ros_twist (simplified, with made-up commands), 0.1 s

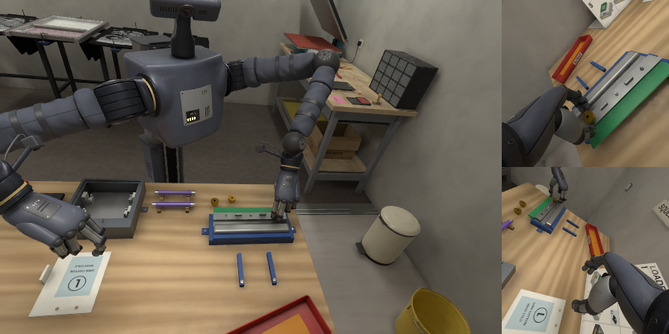R 327 -462 200, 0 0 -100, 80 60 0, 62, tips 15 8 125, 24 86 125, 6 86 125, -10 40 66, -22 39 60. L 485 26 69, 0 0 -100, -58 81 0, 34, tips 15 -22 124, 24 -71 125, 6 -71 125, -10 -40 66, -21 -39 59. Base. Camera 733 -495 670, -46 64 -61, 74 66 13

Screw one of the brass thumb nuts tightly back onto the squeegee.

right_twist: {linear: {x: 0.000, y: 0.000, z: 0.000}, angular: {x: 0.00, y: 0.00, z: 0.00}}
right_gripper: {position: 0.063}
right_thumb: {thumb_x: 0.000, thumb_y: 0.000, thumb_z: 0.000}
right_index: {index_x: 0.000, index_y: 0.000, index_z: 0.000}
right_middle: {middle_x: 0.000, middle_y: 0.000, middle_z: 0.000}
right_ring: {ring_x: 0.000, ring_y: 0.000, ring_z: 0.000}
right_little: {little_x: 0.000, little_y: 0.000, little_z: 0.000}
left_twist: {linear: {x: 0.002, y: 0.008, z: -0.001}, angular: {x: 0.00, y: -0.01, z: 1.61}}
left_gripper: {position: 0.035}
left_thumb: {thumb_x: 0.000, thumb_y: 0.000, thumb_z: 0.000}
left_index: {index_x: 0.000, index_y: 0.000, index_z: 0.000}
left_middle: {middle_x: 0.000, middle_y: 0.000, middle_z: 0.000}
left_ring: {ring_x: 0.000, ring_y: 0.000, ring_z: 0.000}
left_little: {little_x: 0.000, little_y: 0.000, little_z: 0.000}
cmd_vel: {linear: {x: 0.000, y: 0.000}, angular: {z: 0.00}}
